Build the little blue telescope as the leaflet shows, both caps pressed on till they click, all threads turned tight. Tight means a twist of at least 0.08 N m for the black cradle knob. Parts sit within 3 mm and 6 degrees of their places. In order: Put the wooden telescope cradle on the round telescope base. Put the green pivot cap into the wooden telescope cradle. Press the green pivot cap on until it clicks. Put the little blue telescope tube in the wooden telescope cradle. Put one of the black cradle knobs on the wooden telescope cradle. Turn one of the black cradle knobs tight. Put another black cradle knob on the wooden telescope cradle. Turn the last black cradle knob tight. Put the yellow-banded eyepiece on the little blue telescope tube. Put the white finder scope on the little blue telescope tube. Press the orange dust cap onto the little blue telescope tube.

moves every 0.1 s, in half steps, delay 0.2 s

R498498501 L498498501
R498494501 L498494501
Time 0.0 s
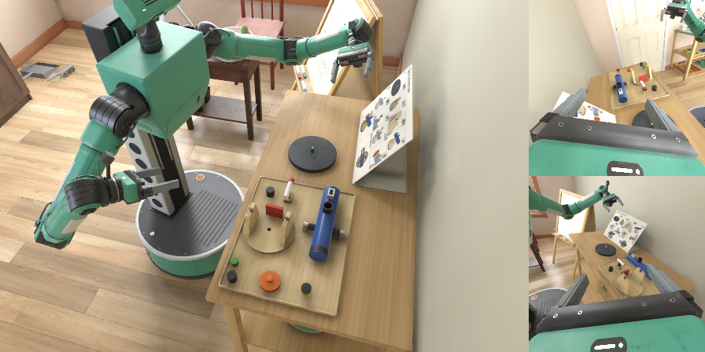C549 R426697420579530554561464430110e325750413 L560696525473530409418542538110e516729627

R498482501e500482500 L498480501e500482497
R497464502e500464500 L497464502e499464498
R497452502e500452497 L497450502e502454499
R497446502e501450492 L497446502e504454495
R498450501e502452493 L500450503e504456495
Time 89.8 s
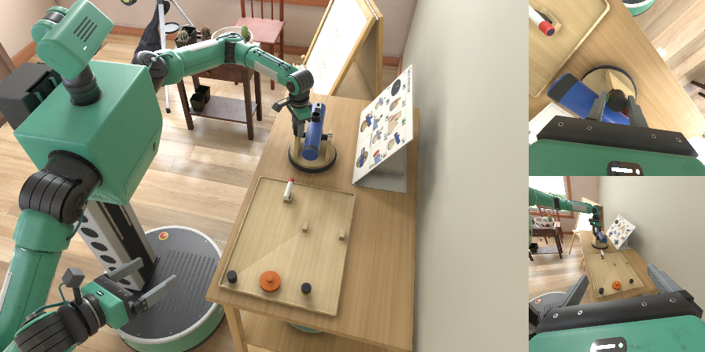C549 R439677341561530573578464449110e343730306 L519745515500600500454500589038e456698583

L498498502
L498498502500496500500
L498498500500500500496
hold
L498498500500500500496
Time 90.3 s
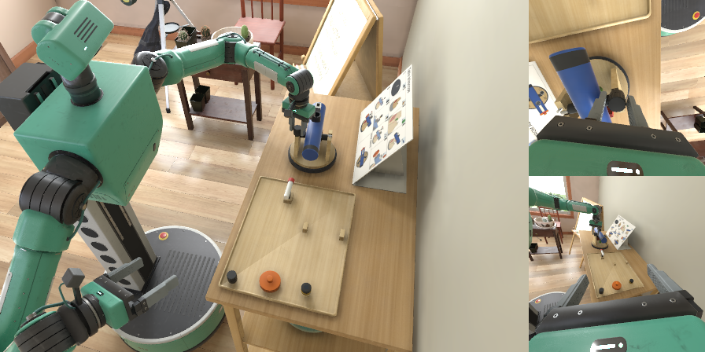C549 R439677341561530573578464449110e344730306 L518745515500600500418500558038e456698583

hold
L498498502500500500496
hold
L498498502500500500496
hold
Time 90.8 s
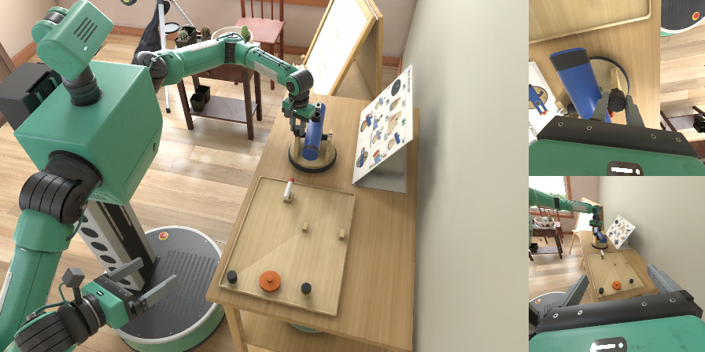C549 R439677340561530573578464449110e344730306 L518745515500600500418500558029e456698583

L498498500500500500505
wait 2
L498498500500544498500
L498498500500588498500
L498498500500604500500
L500498500500604498500
L500498500500604498500
L498498500500602498500
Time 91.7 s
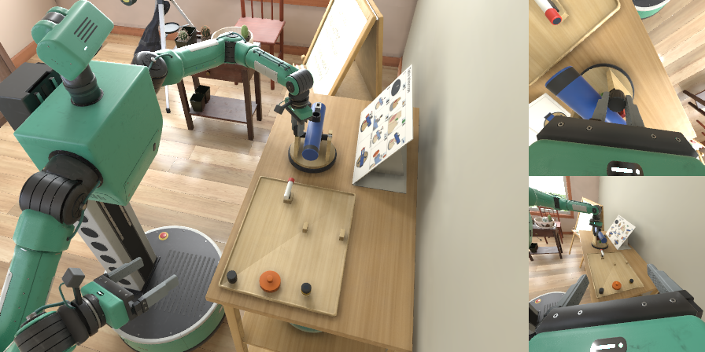C549 R439677341561530573578464449110e344730306 L518745515500600500458500591029e456697583

L498498502498604498500
L498498500498604500500e502490502
L498498500500604500500
L498498500500604498500
L498498500500604498500
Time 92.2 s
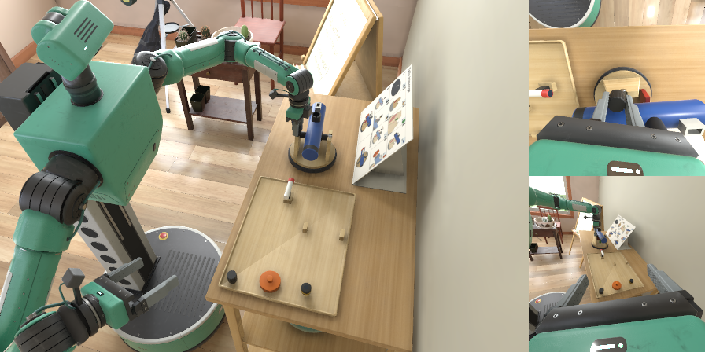C549 R439677341561530573578464449110e344730306 L518745515500600500553500585029e456695584

L498498500500604500500
L498498500500604500500
L498498500500604498500
L498498500500602498500e502492500
L498498500500604498500
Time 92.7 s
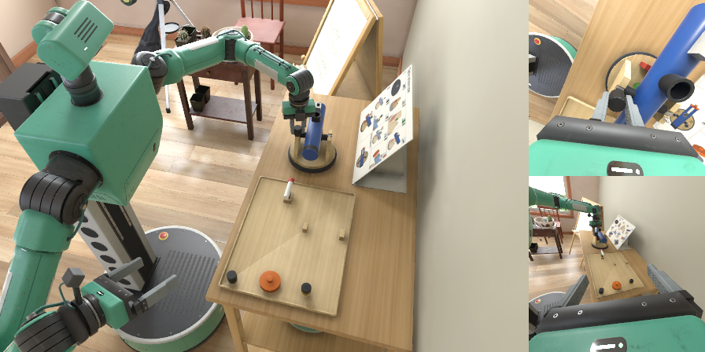C549 R439677341561530573578464449110e344730306 L518745515500600500600500501029e456694584

L498498500498604498500
L498498500500602498500
L498498500500604498500
L498498500498604498500e502492500
L498498500498604498500
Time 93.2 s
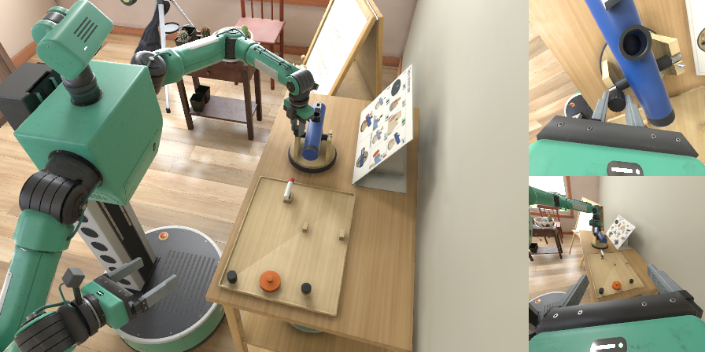C549 R439677341561530573578464449110e344730306 L518745515500600500556500417029e456693584

L498498500500604498500
L498498500500604498500
L498498500498596500500
L498498500500562500500
hold
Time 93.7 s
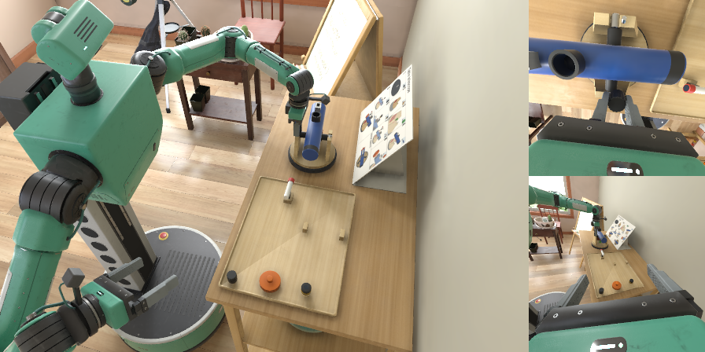C549 R439677341561530573578464449110e343730306 L518745515500600501463500407029e457692584

hold
hold
L498498502498500500510
L498498502498500500509
L498498500500500500500
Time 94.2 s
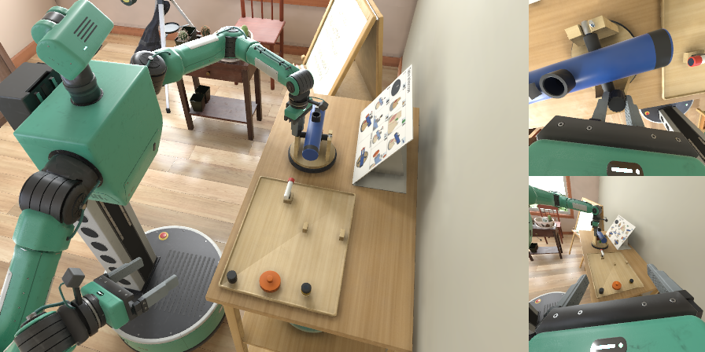C549 R439677341561530573578464449110e343730306 L518745515500600501439500421029e457692584

hold
L498498500500476500500
L498498502500434500500e502496500
L498498502500406500500
L498498500500398500500
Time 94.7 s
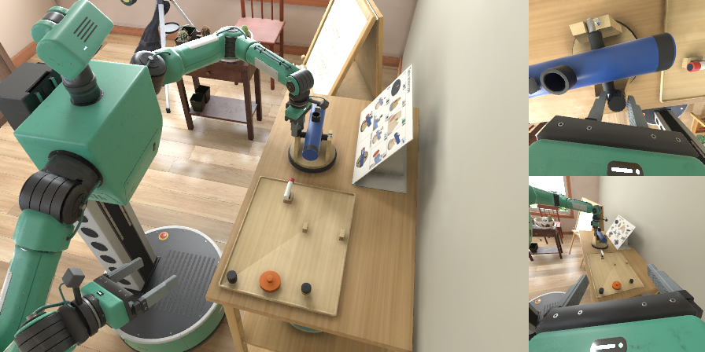C549 R439677341561530573578464449110e343730306 L518745515499600500451500413038e457692584

L498500500500396502500
L498500500500396502500
L498498500500396500500
L498498500500396500500
L498498500500396502500
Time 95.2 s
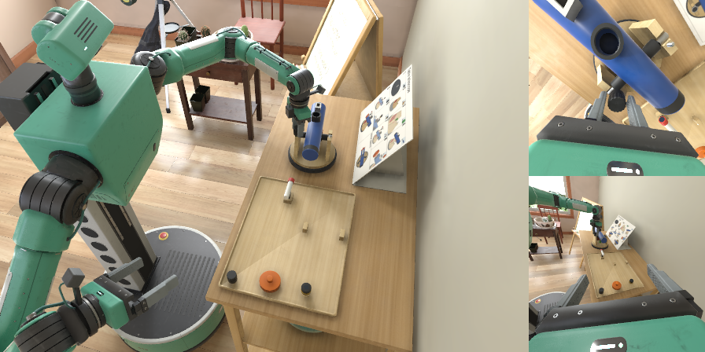C549 R439677341561530573578464449110e344730306 L518745515500600500544500410038e456692584

L498498500500394502500e502502498
L498498502500396500500
L498498502502396500500
L498500500500396502500
L500498500500396502500
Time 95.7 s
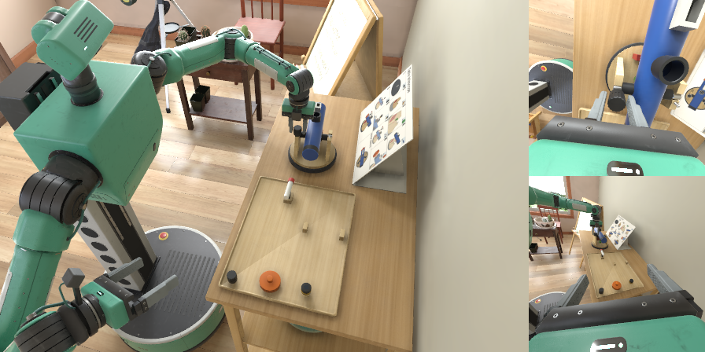C549 R439677341561530573578464449110e344730306 L518745515500600500599500488038e456693584

L498498500500394500500e502502498
L498498500500396500500
L498498500500398500500
L498498500500396502500
L498500500500396502500
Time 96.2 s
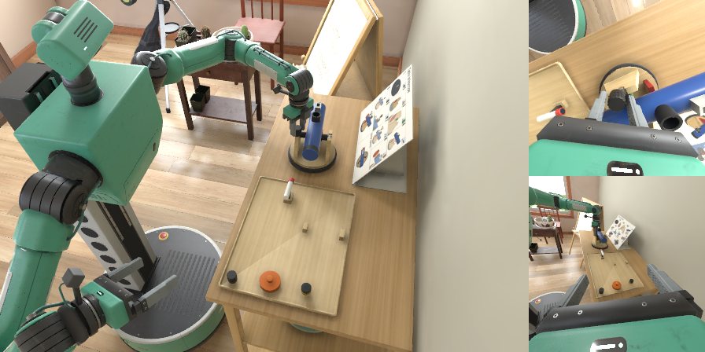C549 R439677341561530573578464449110e344730306 L518744515500600500565500576038e456695584

L498500500500396500500
L498498502500394500500e500502500
L498498502500396500500
L498498500500396500500
L498500500500396500500
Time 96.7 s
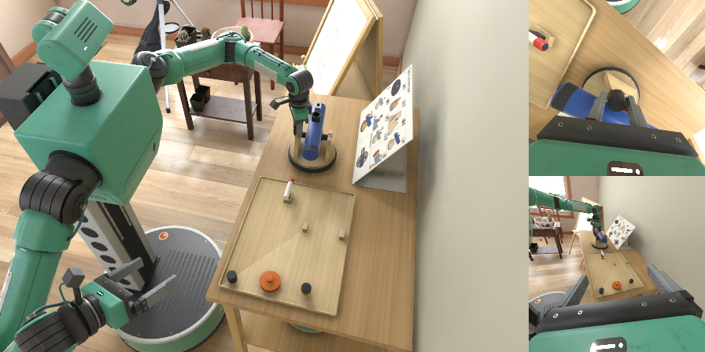C549 R439677341561530573578464449110e344730306 L518745515500600500472500596038e456697583

L500498502500422500500
L498498500500462500500
hold
hold
L498498502498500500496
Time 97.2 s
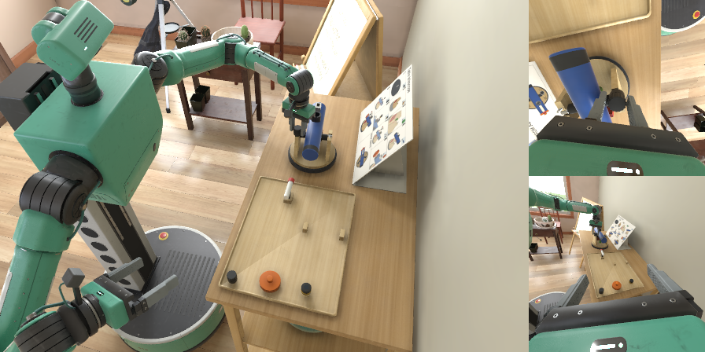C549 R439677341561530573578464449110e344730306 L518745515500600501419500558038e456699583

hold
L498498502500500500496
hold
L498498500500502500496
hold
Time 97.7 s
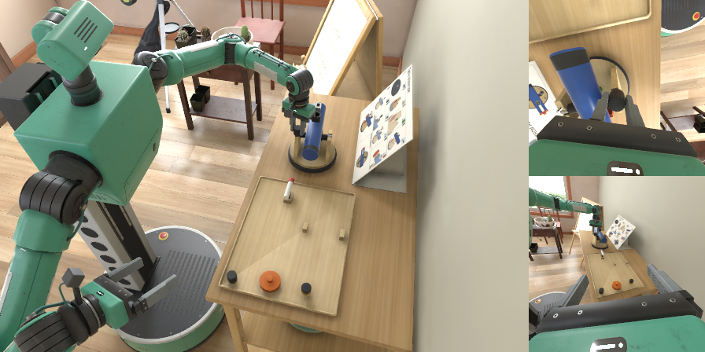C549 R439677341561530573578464449110e344730306 L518745515500600500418500558030e456698583

L498498500500500500496
hold
hold
L498498500500500500505
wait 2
L498498500500544500500
L498498500500588498500e502488502
L498498500500602498500
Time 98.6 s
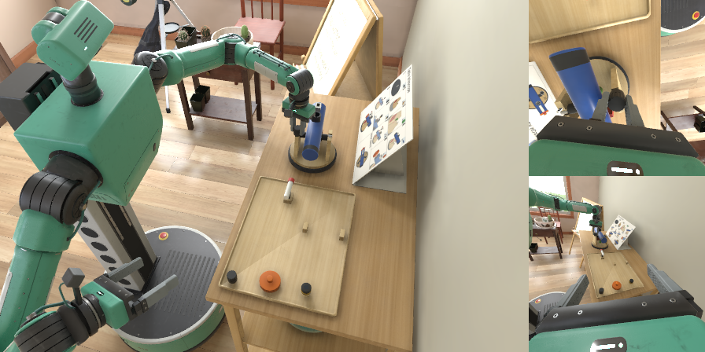C549 R439677341561530573578464449110e344730306 L518745515500600500421500562029e456698583

L498498500500602498500
L498498500500604498500
L498498500500604498500
L498498500500606500500
L498498500500604500500
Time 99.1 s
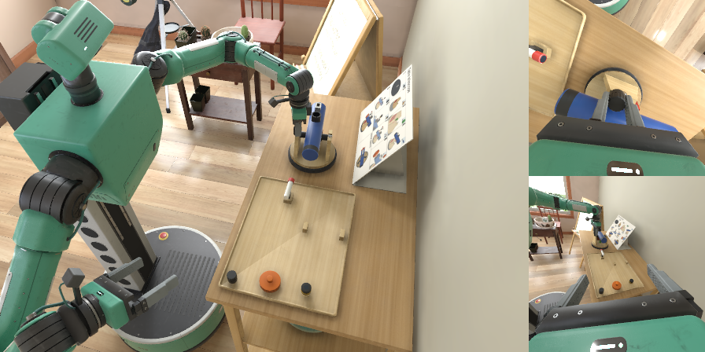C549 R439677341561530573578464449110e344730306 L518745515500600500506500600029e456696583

L498498500498604498500
L498498500500604498500e502488502
L498498500500604500500
L498498500500602500500
L498498500500604498500
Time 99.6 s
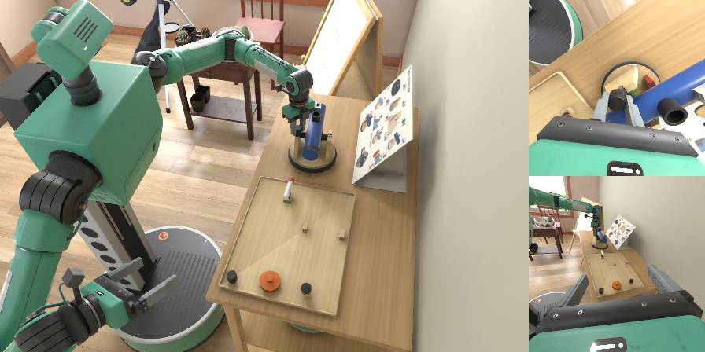C549 R439677341561530573578464449110e344730306 L518745515500600500587500549029e456695584

L498498500500604498500
L498498502500604498500
L498498502500604498500
L498498502500604498500
L500498500500604498500e504490500
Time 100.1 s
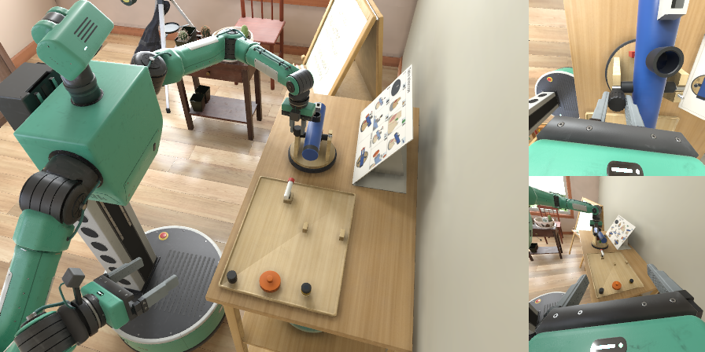C549 R439677341561530573578464449110e344730306 L518745515500600500589500454029e456694584

L500498500500604498500
L500498500498604498500
L498498500498604498500
L498498500498604498500
L498498500498604498500
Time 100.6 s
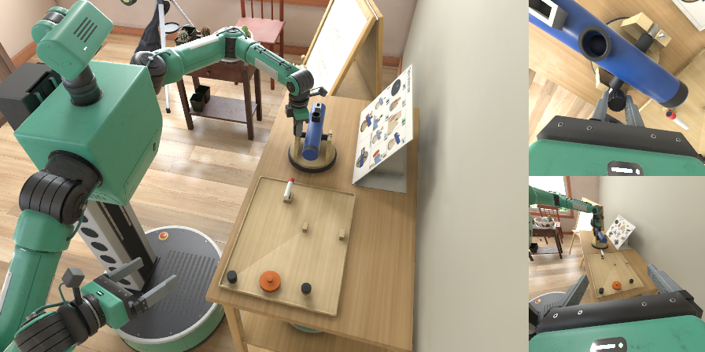C549 R439677341561530573578464449110e344730306 L518745515499600500511500401029e457692584

L498498500498596498500
L498498500500560500500
L498498500500520500500
hold
hold
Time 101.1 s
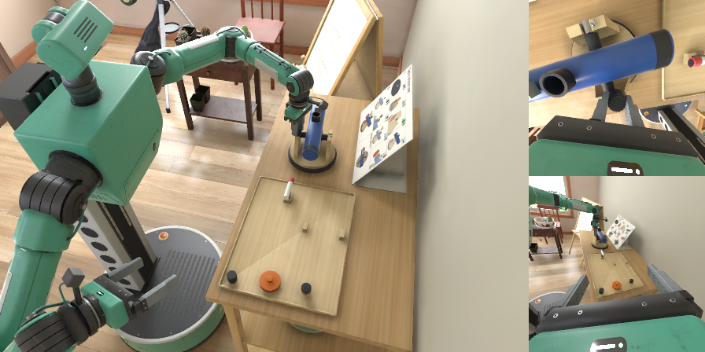C549 R439677341561530573578464449110e344730306 L518745515500600501439500421029e457692584

L498498500500500500510
L498498500500500500509
hold
hold
L498498502500492500500
L498498502500456500500e502494500
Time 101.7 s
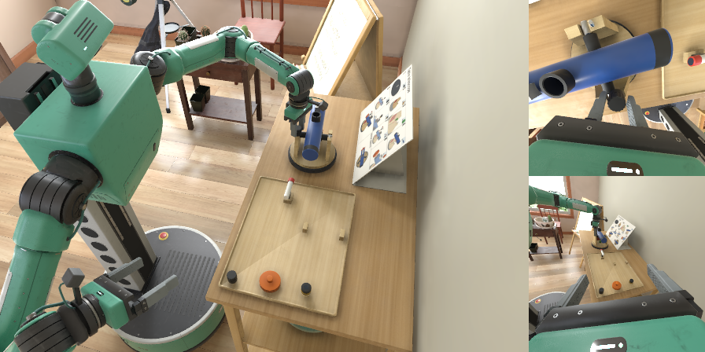C549 R439677341561530573578464449110e344730306 L518745515500600501439500421038e457692584

L498498500500418500500
L498498500500400500500
L498498500500396500500
L498500500500396500500
L500498500500396500500
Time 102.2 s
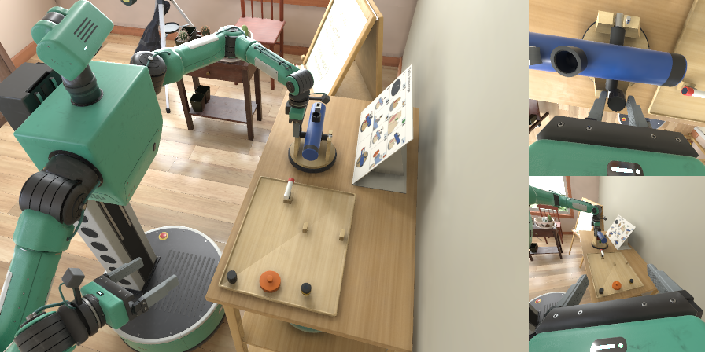C549 R439677341561530573578464449110e344730306 L518745515500600500486500401038e457691584

L498498500500396500500
L498498502500396502500
L498498502500394502500e502502498
L498498500500394500500
L498498500500398500500
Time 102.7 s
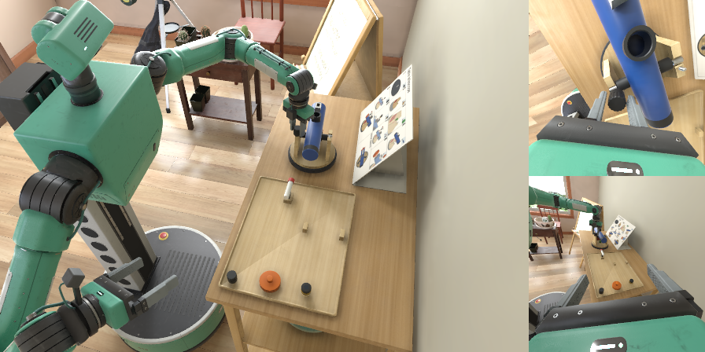C549 R439677341561530573578464449110e344730306 L518745515500600500575500434038e456693584

L498500500500398500500
L498500500500394500500
L498498500500396502500e502504498
L498498500500398502500
L500498500500398500500
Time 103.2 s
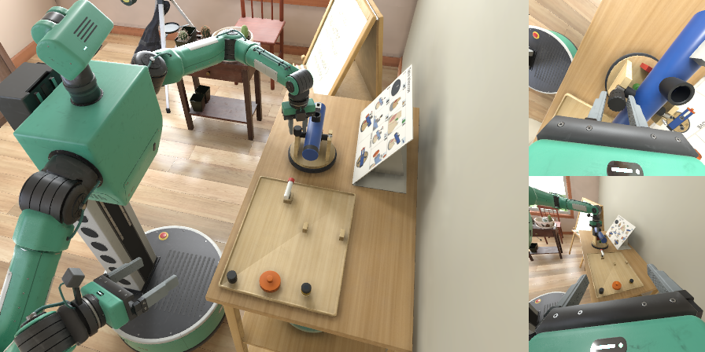C549 R439677341561530573578464449110e344730306 L518745515500600500596500527038e456695584

L498498500500396500500
L498498500500396502500e502504498
L498498500500394500500
L498498502500396500500
L498498502500398500500
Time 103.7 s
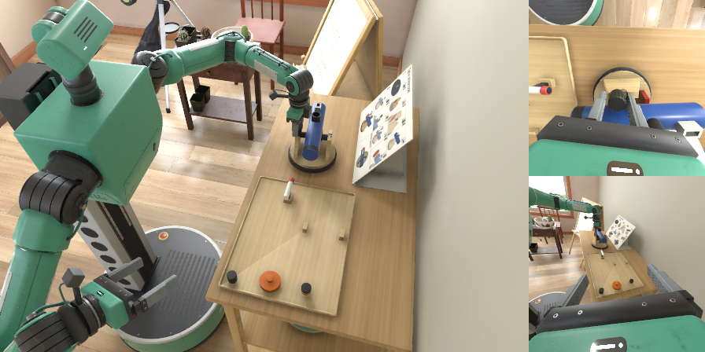C549 R439677341561530573578464449110e344730306 L518745515500600500531500595038e456696583

L498500500500396500500
L498500500500396500500e502504498
L498498502498402500500
L498498502498440500500
L498498500
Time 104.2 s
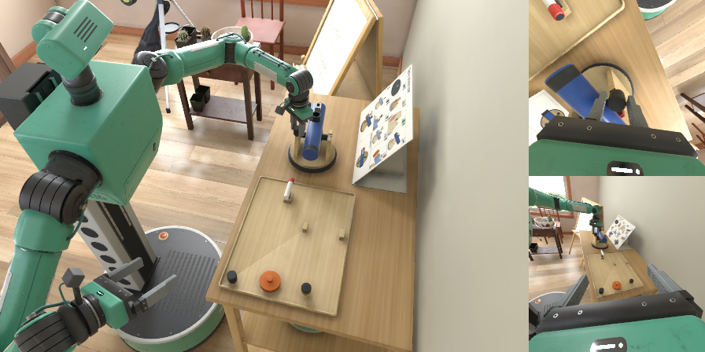C549 R439677341561530573578464449110e344730306 L518745515500600501437500578038e456698583

hold
L498498500500500500496
hold
L498498500500500500496
L498498502500502500496
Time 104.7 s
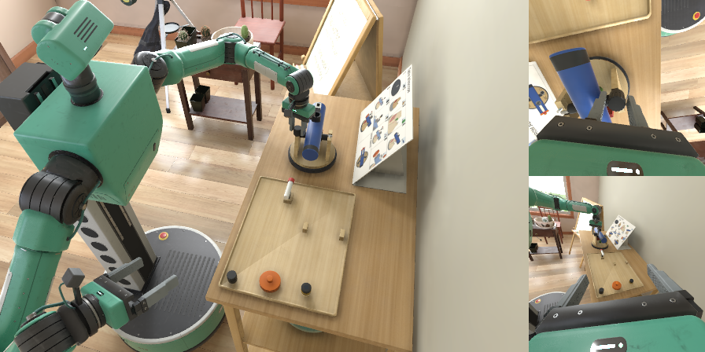C549 R439677341561530573578464449110e344730306 L518745515500600500419500558035e456698583

L500498502500502500496
hold
L498500500500498500496
L498500500500498500496
hold
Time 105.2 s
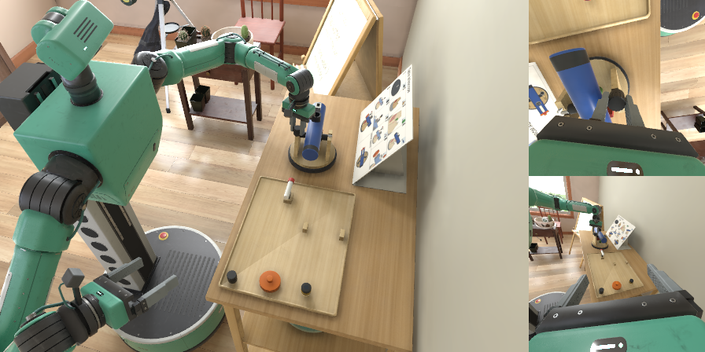C549 R439677340561530573578464449110e344730306 L518744515500600500419500559029e456698583

L498500500500502500505
hold
hold
L498500500500542500500
L498500500500588498500
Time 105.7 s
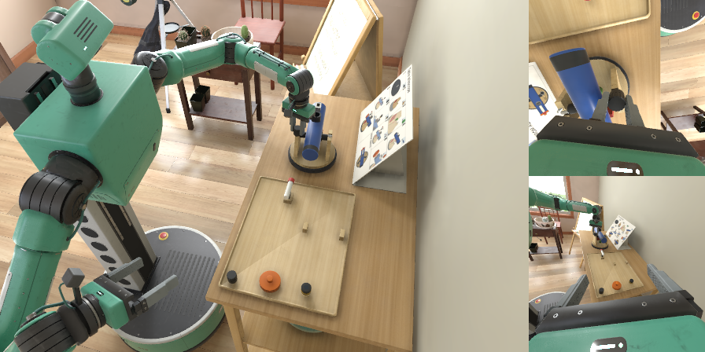C549 R439677341561530573578464449110e344730306 L518744515500600500419500559029e456698583

L498500500500602498500
L500500500500604498500
L500500500500604498500e502488502
L500500500500602498500
L500500500500604498500
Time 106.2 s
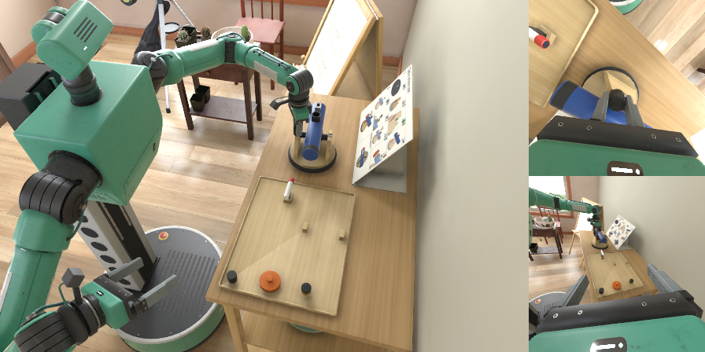C549 R439677341561530573578464449110e344730306 L518745515500600500487500599029e456697583

L500500500500604498500
L498500500500604498500
L498500500498604500500
L498500500500602500500
L498500500500604498500
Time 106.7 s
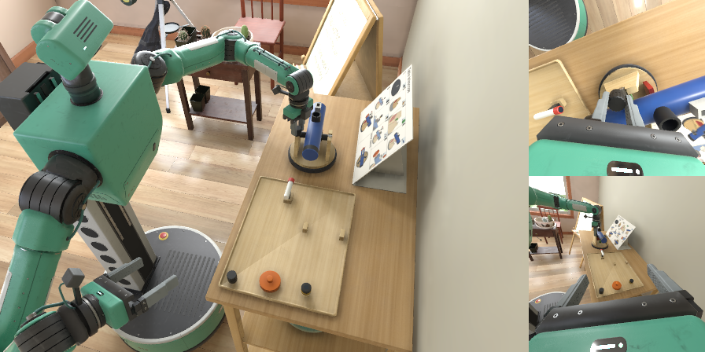C549 R439677341561530573578464449110e344730306 L518745515500600500576500565029e456695584

L498498500498606498500e502488502
L498498500500604498500
L498498500500604498500
L498498500500602498500
L498498500500602498500
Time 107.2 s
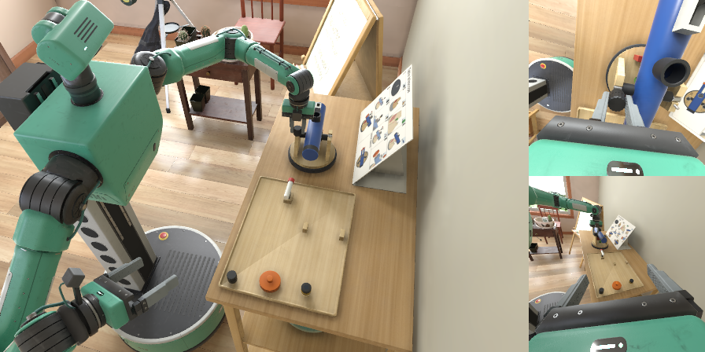C549 R439677341561530573578464449110e344730306 L518745515500600500596500472029e456693584

L498498500500604498500
L498498500500604498500
L498498500498606498500
L498498500498606498500e502492500
L498498500500604498500
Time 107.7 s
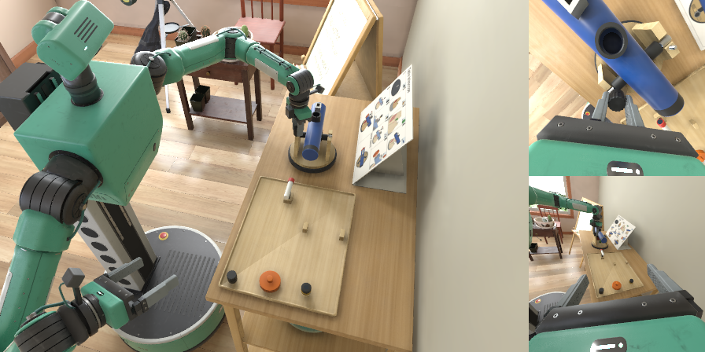C549 R439677341561530573578464449110e344730306 L518745515500600500530501405029e457693584

L498498500500604498500
L498500500498598500505
L498500500498562500500
hold
hold
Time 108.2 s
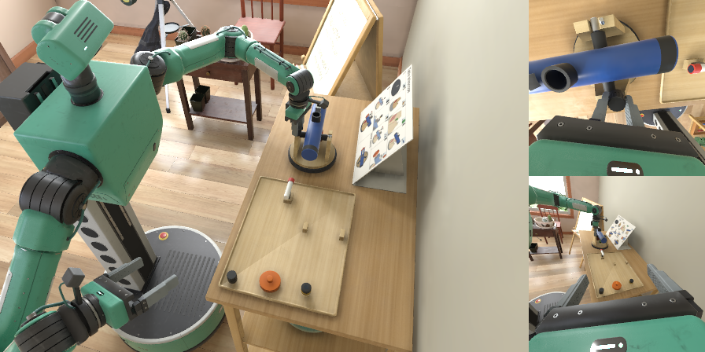C549 R439677341561530573578464449110e344730306 L518745515500600500442500418030e457691584

L498498500500502500500
hold
hold
L498498500500500500519
hold
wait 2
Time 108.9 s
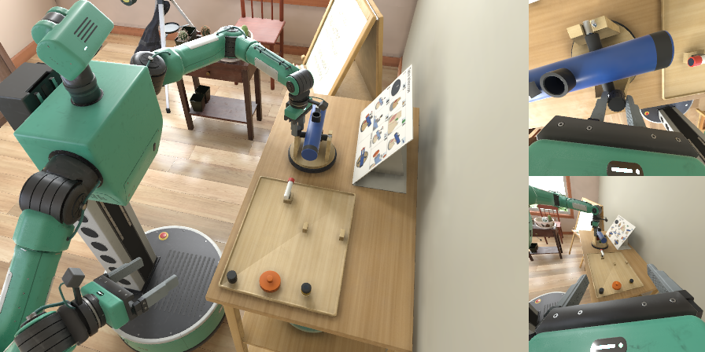C549 R439677341561530573578464449110e344730306 L518745515500600500439500420043e457691584

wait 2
L498470500
L498440496
L493416485500492500500
L486406469500484500500e523478486
L473426442500480500500e534484475
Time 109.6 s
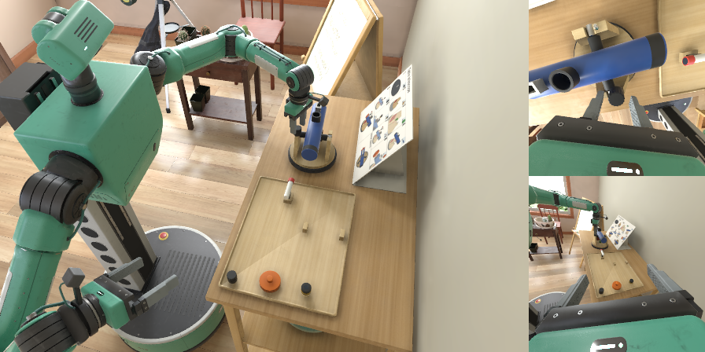C549 R439677341561530573578464449110e344730306 L518739515500600500439500421048e457690584

L463454415500478500500e547498460
L456480401500476502500e552510450
L456494397500476502500e554514444
L454504397500478500500
L454510399500478500500
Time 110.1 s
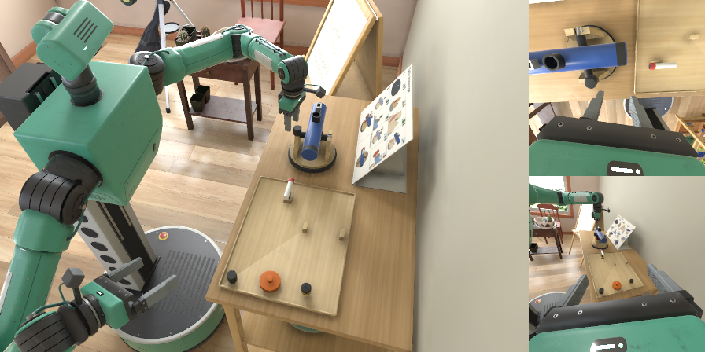C549 R439677340561530573578464449110e344730306 L511722497500600500456500410048e467688576

L454512399500476500500e553498432
L456512401500476500500e551492428
L456512401498478500500e548504416
L456514399498478502500e543514414
L456516401498476502500e543492408
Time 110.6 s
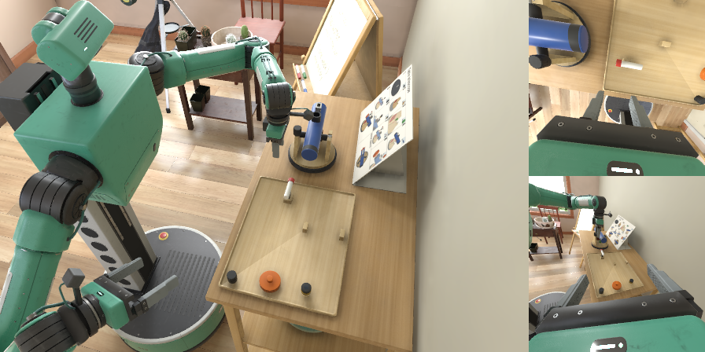C549 R439677340561530573578464449110e344730306 L499725468500600501476501403048e482689557

L456516401500476500500e539490407
L456514403500478500500e531506403
L456514401498478500500e524514398
L456518401498478500500
L456516403500478500500
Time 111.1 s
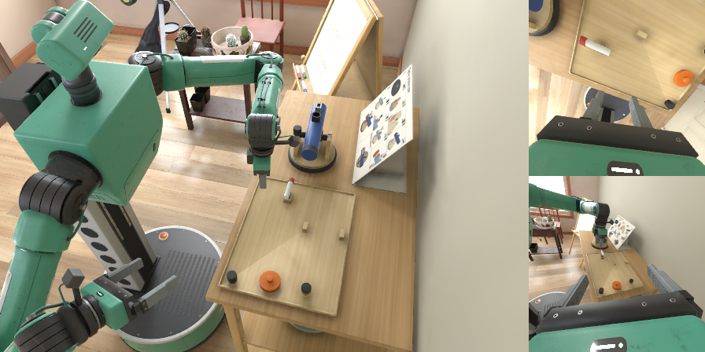C549 R439677340562530573578464449110e343730306 L488729440500600501498501400048e493690532

L454518403500476500500
L456520403500476500500
L456522403498478500500
L458526405498478498500
L459534407500478498500
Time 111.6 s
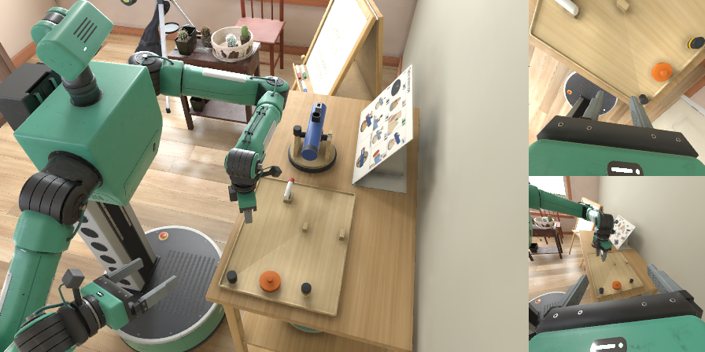C549 R439677340561530573578464449110e344730306 L476735412499600501520501402048e495694502

L461544413500478500500
L466564426498478500500
L476578446498478500500
L486578473498480498500
L495568492498484498500
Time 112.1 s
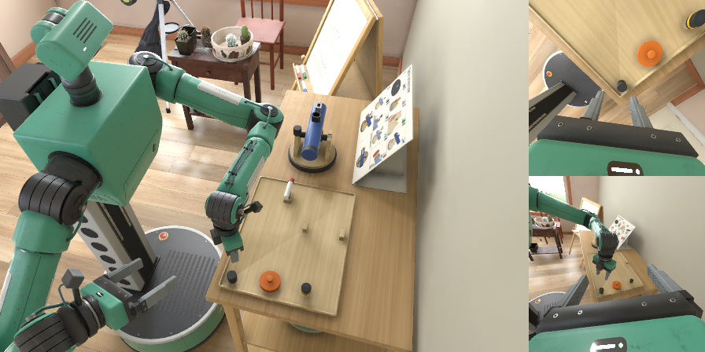C549 R439677340561530573578464449110e344730306 L465747387500600501540501409048e489702477

L498548500498490500500
L500528502500494500500
L500514504
L498504502
L498500502498500500500
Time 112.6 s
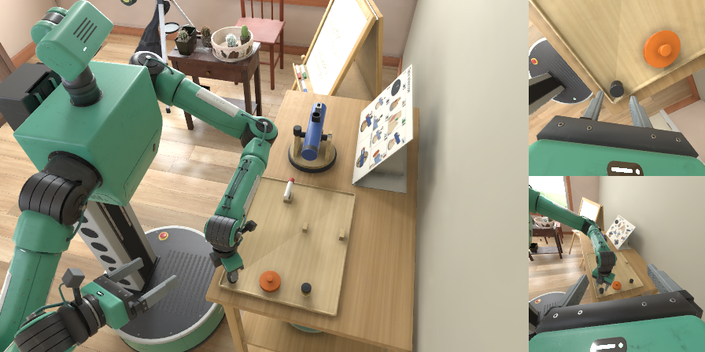C549 R439677340561530573578464449110e344730306 L463763383500600501552501415048e484710474

hold
hold
hold
L500518504
L502538504
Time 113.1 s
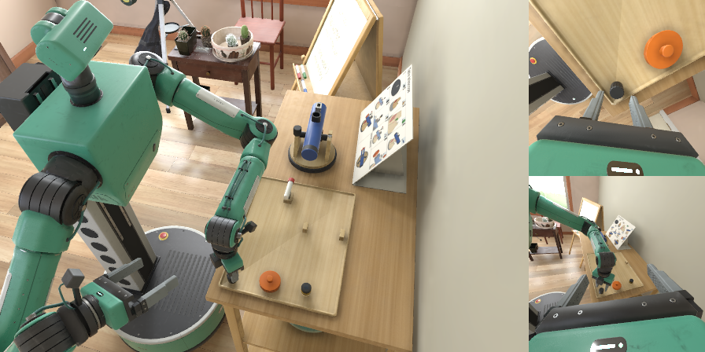C549 R439677340561530573578464449110e344730306 L463764383500600500552500415048e484711474

L502538504
L500528502
L498516502
L496508502
L498502502
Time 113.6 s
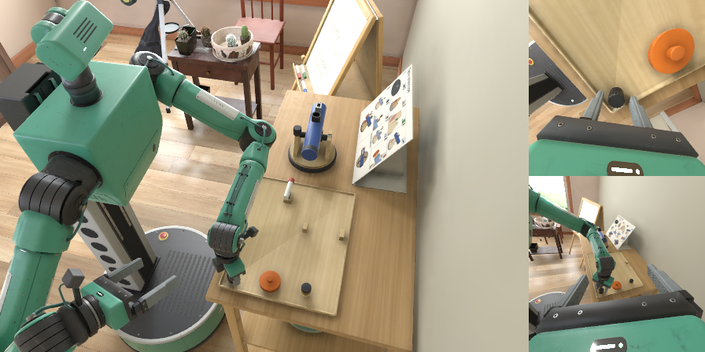C549 R439677340561530573578464449110e344730306 L464772383500600500552500415048e483714475

hold
L500498502500500500460
L498498502500500500460
L498498502500500500460
L498498502500500500471
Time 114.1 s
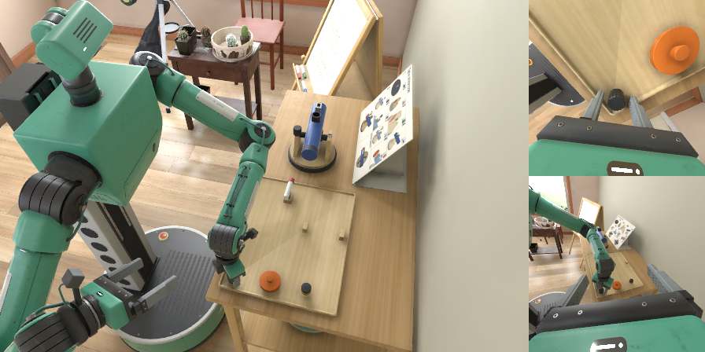C549 R439677340561530573578464449110e344730306 L464773383500600500552500415047e483715475

hold
L498490502e504490496
L498478502
L500466502
L500456502
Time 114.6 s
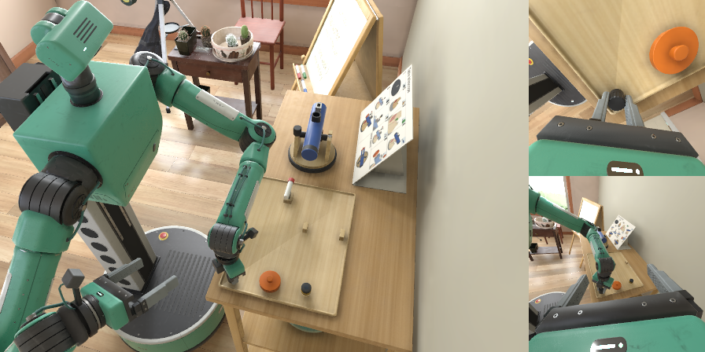C549 R439677340561530573578464449110e344730306 L464772383500600500552500415029e483714474

L498458502
L498468502
L498482502
hold
hold
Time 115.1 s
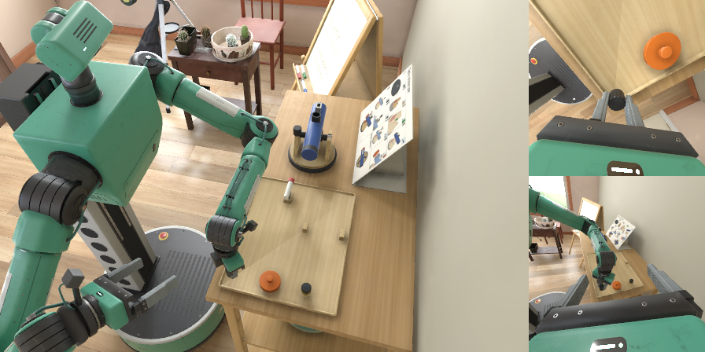C549 R439677340561530573578464449110e344730306 L464763383500600500552500415029e485710474

L502472506500494500500
L511446513500488500500
L533440534500482500500
L554450554500476500500
L567460567500472500500
